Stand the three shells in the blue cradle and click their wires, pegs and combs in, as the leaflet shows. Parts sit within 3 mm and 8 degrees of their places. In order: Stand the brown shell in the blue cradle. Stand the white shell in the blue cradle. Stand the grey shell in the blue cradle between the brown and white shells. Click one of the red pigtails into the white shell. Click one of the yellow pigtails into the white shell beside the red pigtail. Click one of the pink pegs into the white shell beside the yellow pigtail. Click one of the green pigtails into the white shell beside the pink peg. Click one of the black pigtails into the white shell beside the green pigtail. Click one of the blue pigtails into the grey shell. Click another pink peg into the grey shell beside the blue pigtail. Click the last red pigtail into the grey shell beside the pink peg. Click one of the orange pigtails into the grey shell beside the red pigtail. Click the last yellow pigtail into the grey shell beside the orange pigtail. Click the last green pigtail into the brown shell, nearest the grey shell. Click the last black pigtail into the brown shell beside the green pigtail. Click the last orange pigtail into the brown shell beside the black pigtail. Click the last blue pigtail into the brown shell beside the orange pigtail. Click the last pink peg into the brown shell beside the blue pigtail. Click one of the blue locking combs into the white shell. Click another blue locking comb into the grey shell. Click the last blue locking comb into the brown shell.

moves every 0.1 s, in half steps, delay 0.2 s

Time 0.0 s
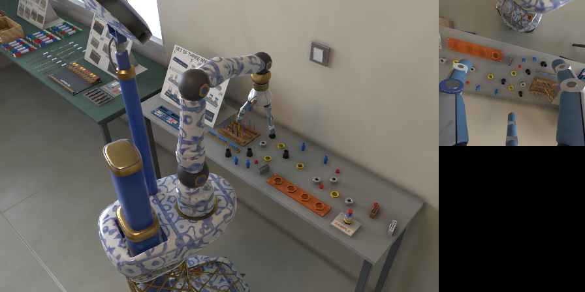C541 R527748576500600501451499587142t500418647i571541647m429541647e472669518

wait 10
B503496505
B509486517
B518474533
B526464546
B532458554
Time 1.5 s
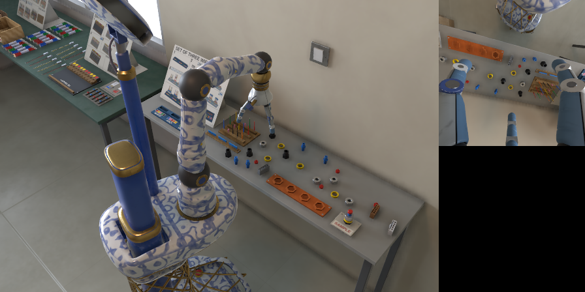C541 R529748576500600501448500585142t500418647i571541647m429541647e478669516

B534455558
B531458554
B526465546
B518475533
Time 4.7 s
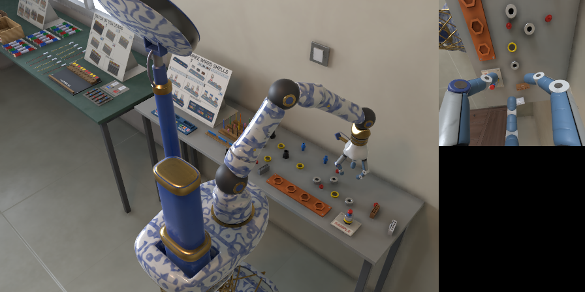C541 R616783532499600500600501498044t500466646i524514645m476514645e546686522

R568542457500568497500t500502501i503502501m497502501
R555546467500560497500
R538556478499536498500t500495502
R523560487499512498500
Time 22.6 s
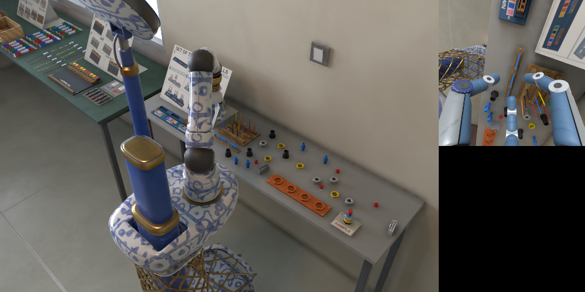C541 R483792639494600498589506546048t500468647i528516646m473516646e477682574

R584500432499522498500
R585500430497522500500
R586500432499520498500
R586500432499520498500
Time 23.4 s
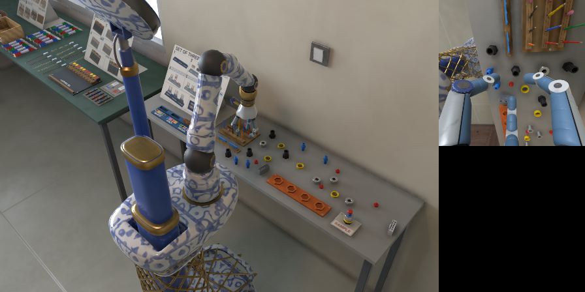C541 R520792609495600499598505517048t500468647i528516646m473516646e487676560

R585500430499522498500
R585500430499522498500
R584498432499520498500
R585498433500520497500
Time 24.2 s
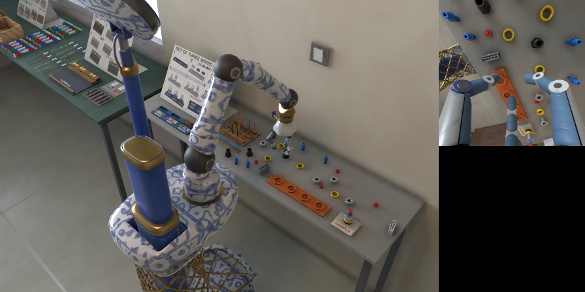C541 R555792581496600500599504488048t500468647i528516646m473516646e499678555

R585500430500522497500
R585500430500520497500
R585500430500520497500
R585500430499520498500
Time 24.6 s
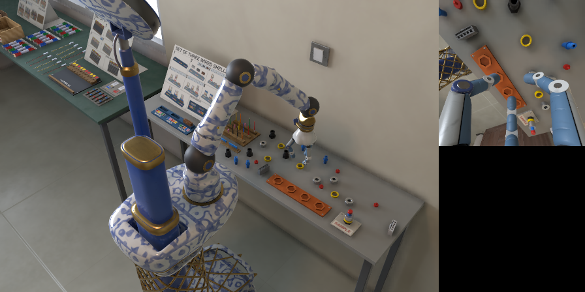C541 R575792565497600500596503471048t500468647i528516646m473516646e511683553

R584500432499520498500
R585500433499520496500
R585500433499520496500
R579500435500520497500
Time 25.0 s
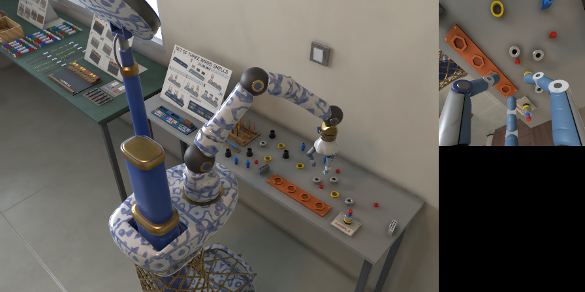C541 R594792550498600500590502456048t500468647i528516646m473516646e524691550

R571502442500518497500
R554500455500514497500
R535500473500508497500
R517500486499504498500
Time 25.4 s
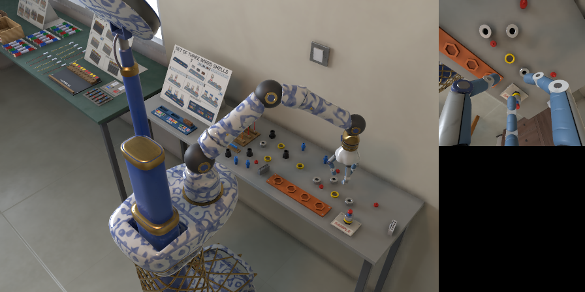C541 R608792539499600500584501446048t500468647i528516646m473516646e533698546

hold
hold
hold
hold
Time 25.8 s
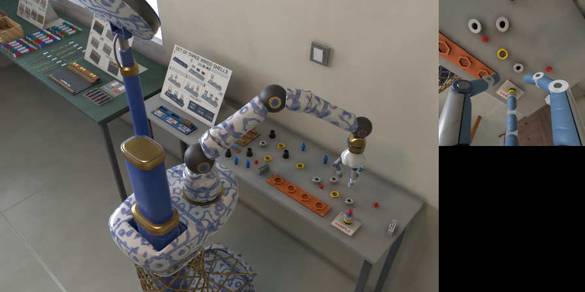C541 R612792536499600500583501444048t500468647i528516646m473516646e536702544

hold
B500498500
B500491500
B500481500
B500472500
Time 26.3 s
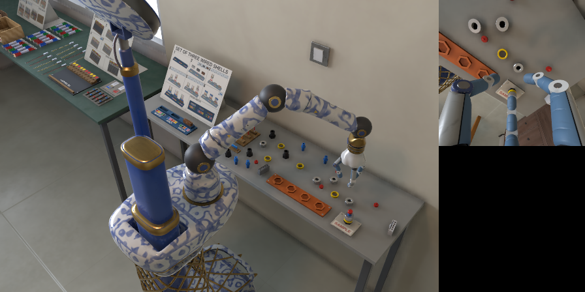C541 R612792535500600500583500444048t500468647i528516646m473516646e537702543

B500464500
B500457500
B500452500
B500449500
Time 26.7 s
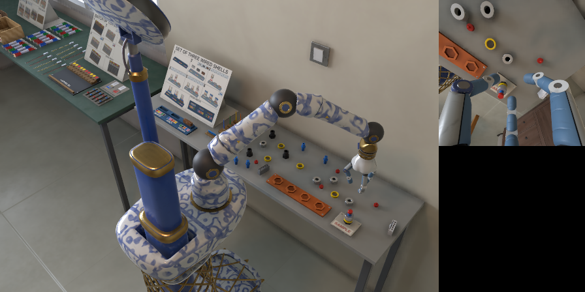C541 R623792524500600500583500444048t500468647i528516646m473516646e548702532

B500448500
B500450500
B500453500
B500459500
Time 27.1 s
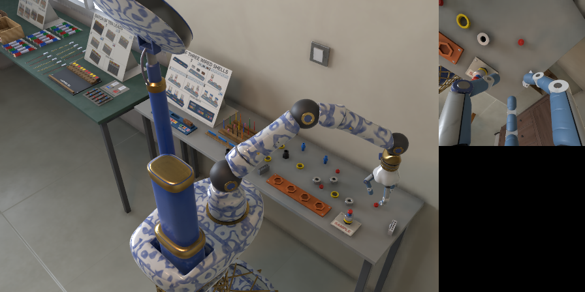C541 R639792509499600500583500444048t500468647i528516646m473516646e563702517

B500466500
B500475500
B500485500
hold
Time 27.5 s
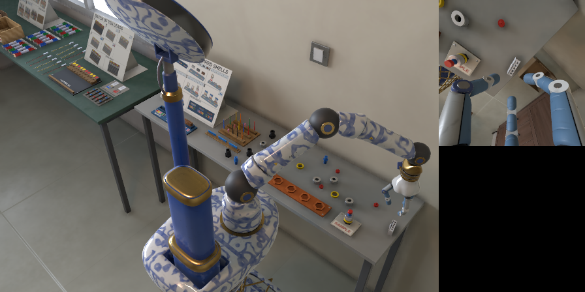C541 R649792499499600500583501444048t500468647i528516646m473516646e572702508

hold
hold
hold
R497514505
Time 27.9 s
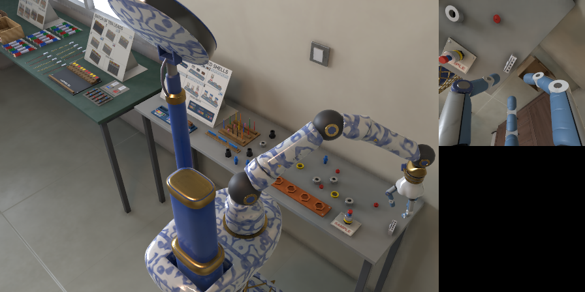C541 R650792497499600500583500444048t500468647i528516646m473516646e575702505

R495530509
R496550508
R497562502
R500556500
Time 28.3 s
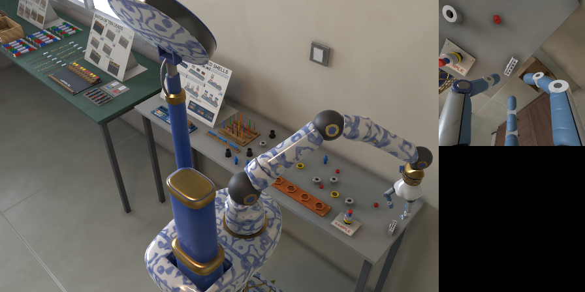C541 R650798499499600500583501444048t500468647i528516646m473516646e576704506

R500540500
R500520500
hold
R500500500
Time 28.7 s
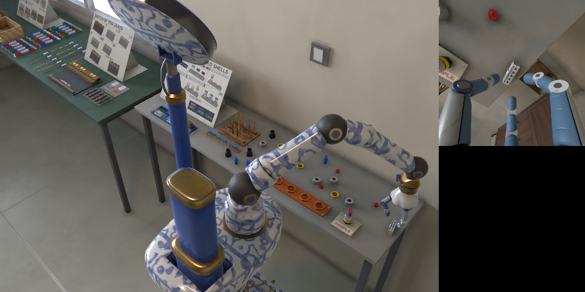C541 R650807499499600500583500444048t500468647i528516646m473516646e578707507

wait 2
R500514497
R501530494
R502540493502498499500
R502544496
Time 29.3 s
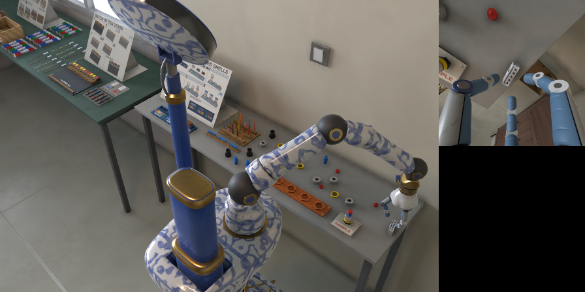C541 R650810498499600500583500444048t500468647i528516646m473516646e579709507

R500538497
R500532500
R500518500
hold
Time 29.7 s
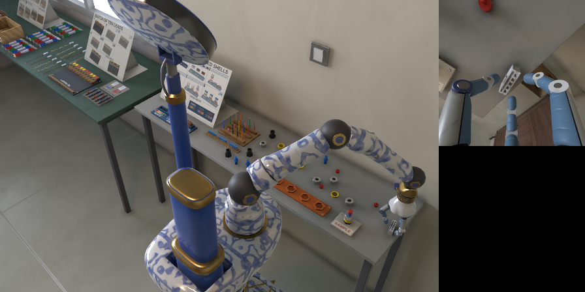C541 R650818498500600500583501444048t500468647i528516646m473516646e582713506

hold
Rt500503500i498499500m502499500
Rt500508500i493496500m507496500
Rt500512500i490494500m510494500
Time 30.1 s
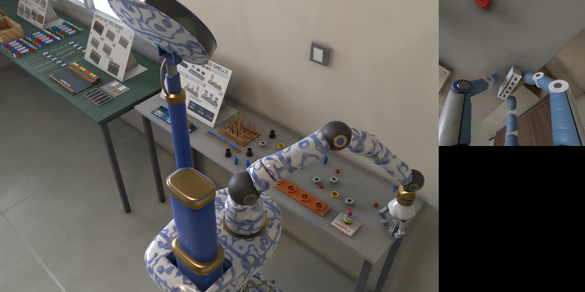C541 R650820498500600500583500444047t500468647i528516646m473516646e582713506

Rt500512500i490494500m510494500
Rt500511500i490494500m510494500
Rt500503498i496498498m504498498
Rt500506496i492495495m507495495
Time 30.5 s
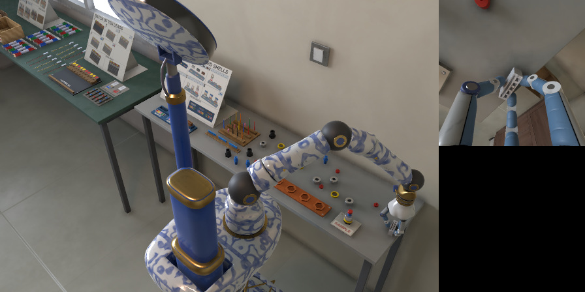C541 R650820498500600500583500444026t500480647i518511647m482511647e582713506

Rt500510494i489492493m510492493
Ri492493495m508493495
Rt500511496i493493496m508493496
Rt500512495m505494497
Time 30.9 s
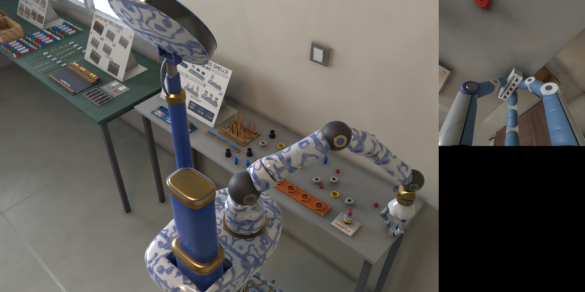C541 R650820498500600500583500444018t500480646i512510644m489509643e582713506

Ri496493497m504494498
Rt500511495i494494496m506494496
R500496500
R500482500
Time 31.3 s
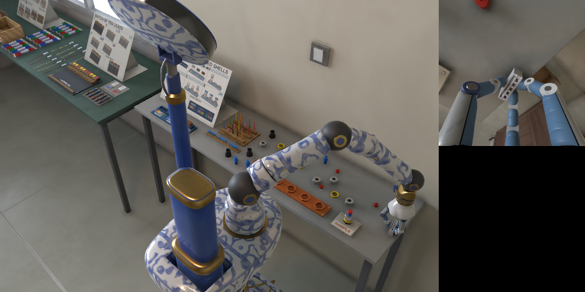C541 R650820498500600500583500444017t500480646i511509644m489509644e582713506

R500462500
R500440500
R498422501
R495412504
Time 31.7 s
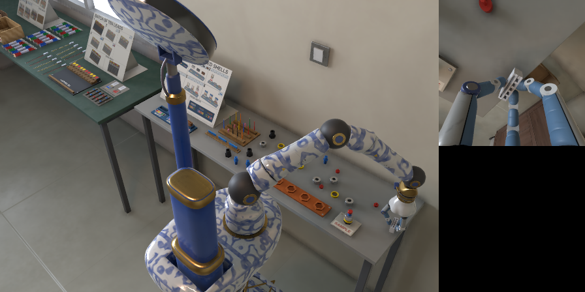C541 R650814498500600500583500444016t500480646i510510643m490510643e581711506

R487416510
R467434529500492500500
R443452550501482502500
R427474565502478503500
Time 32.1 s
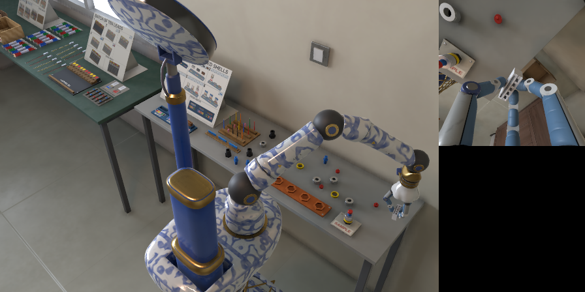C541 R648797499501600501583500445016t500480646i510510643m490510643e575702506

R420492570502478503500
R417500573502478503500
R416498571504476502500
R416498571504476502500
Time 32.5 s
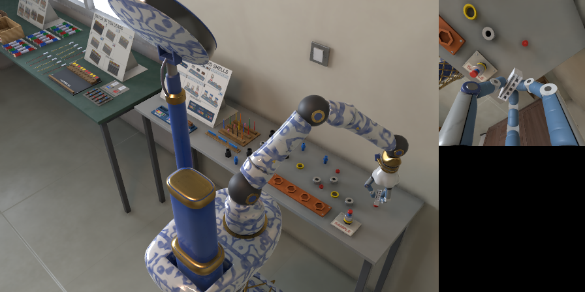C541 R630792515500600502592501461016t500480646i510510643m490510643e560689511

R417500573504478502500
R419500571502478503500
R417500573502476503500
R416500571504478502500
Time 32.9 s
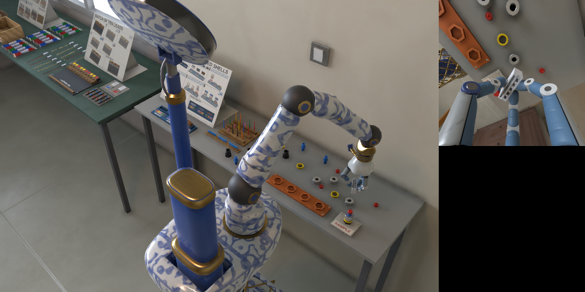C541 R614792529499600505597502475016t500480646i510510643m490510643e551683512

R417500573504478502500
R419498571502478503500
R417498573502476503500
R416500571505476503500
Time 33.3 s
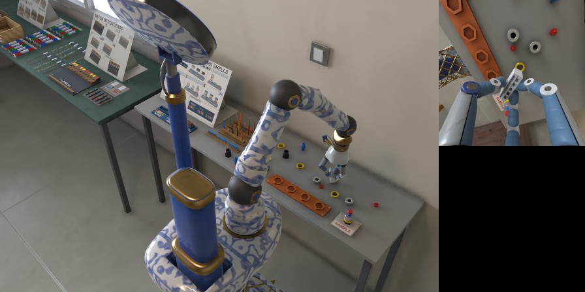C541 R593792546497600506600503494016t500480646i510510643m490510643e539678514

R418500570505478503500
R419500571504478502500
R417498573504478502500
R419498571504478502500
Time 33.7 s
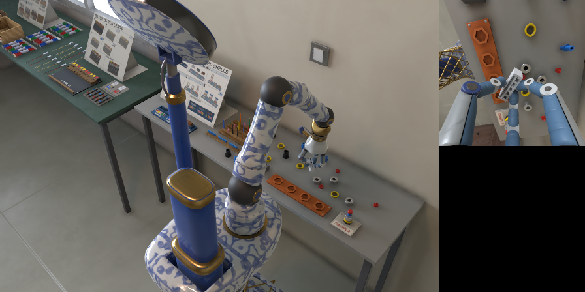C541 R575792562494600508599505512016t500480646i510510643m490510643e533676516

R419500571504478502500
R417500573504476502500
R416500571504476502500
R418500570504478502500
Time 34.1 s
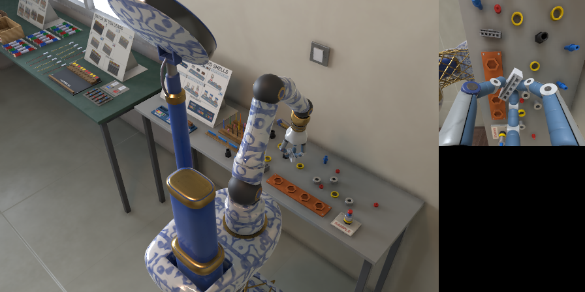C541 R560792576493599509596505526016t500480646i510510643m490510643e529676519

R419500571504478502500
R417500573504478502500
R419498571506478501500
R417498573507476502500
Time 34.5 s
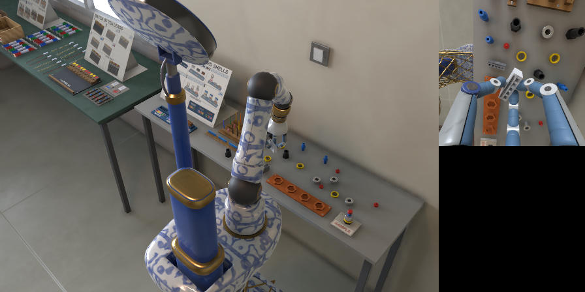C541 R539792593490599510590505544016t500480646i510510643m490510643e524679527

R419500571505478503500
R417500573504478502500
R419500571504478502500
R424498568506478501500
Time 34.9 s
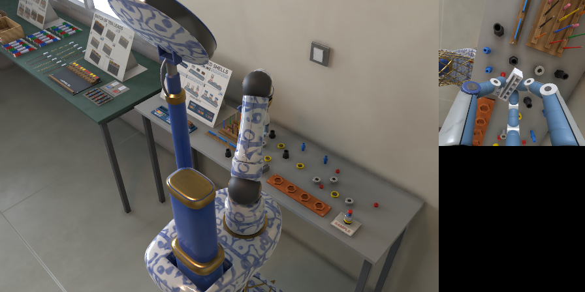C541 R521792609487599510581504559016t500480646i510510643m490510643e520683536

R430500560506480501500
R446500545504486502500
R465500530501490502500
R486498514
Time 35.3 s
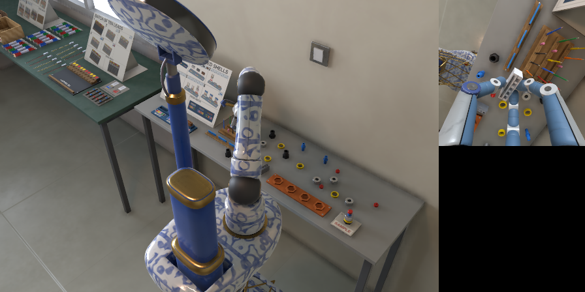C541 R506792621485598511572503570016t500480646i510510643m490510643e516689544

hold
R500500500503500500500
hold
hold
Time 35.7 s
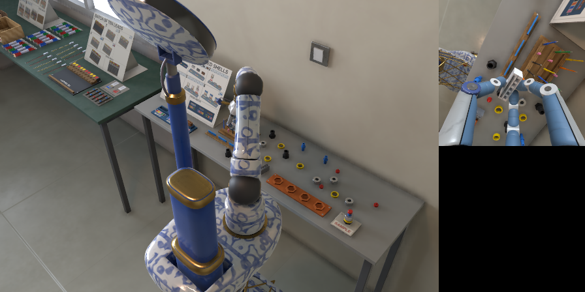C541 R504792623485598511570503571016t500480646i510510643m490510643e515690546

hold
B500502500
B500506500
B499511500
B499515500
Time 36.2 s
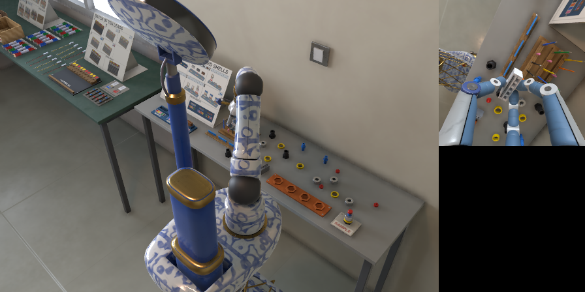C541 R503792624484598511570503571016t500480646i510510643m490510643e515690546

B499519500
B498524501
B498528501
B498532500
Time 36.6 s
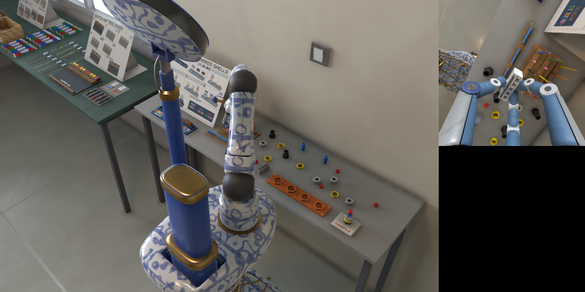C541 R497792629484598511570503572016t500480646i510510643m490510643e508690552

B497535500
B497538501
B497540501
Rm504493497 B497543500
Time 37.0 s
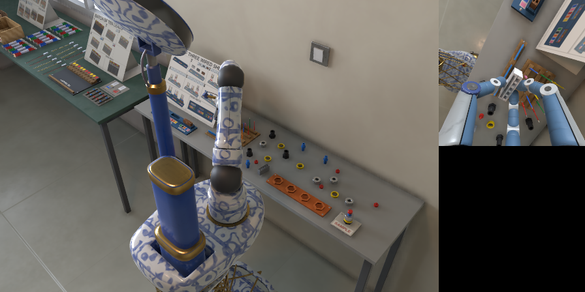C541 R487792638484598511570503572016t500480646i510510643m490510643e500690559

B497546500
B497548501
B497548501
B496550501
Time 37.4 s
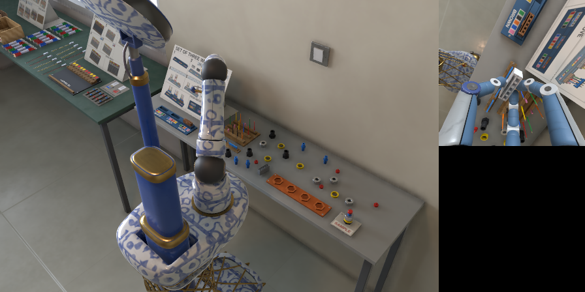C541 R470792652485598511570503572016t500480646i510510643m490510643e482690574

B496549501
B496550500
B497549500
B497548501
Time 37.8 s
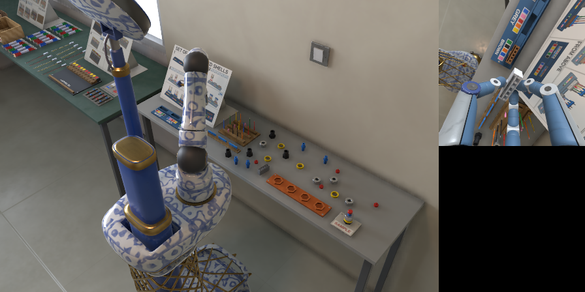C541 R454792666484598511569503572016t500480646i510510643m490510643e466690588

B497547501
B497545501
B497544501
B497541500
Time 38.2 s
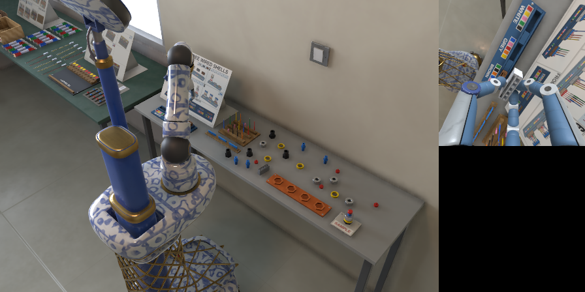C541 R440792677484598511569503572016t500480646i510510643m490510643e454690598

B497538500
B497534501
B498531501
B498527500
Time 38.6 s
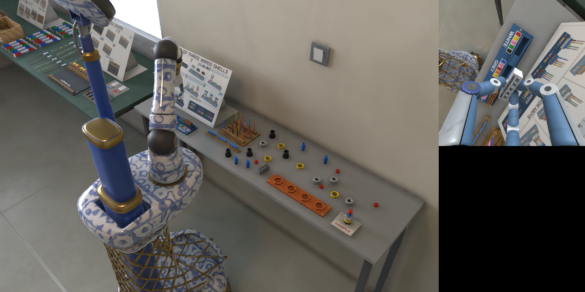C541 R425792690484598511569503572016t500480646i510510643m490510643e437690612

B498523500
B499519500
B499515500
B499510500
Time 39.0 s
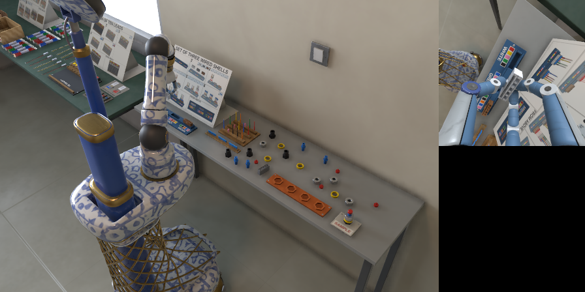C541 R417792696485598511569503572016t500480646i510510643m490510643e429690619

B500506500
hold
hold
hold
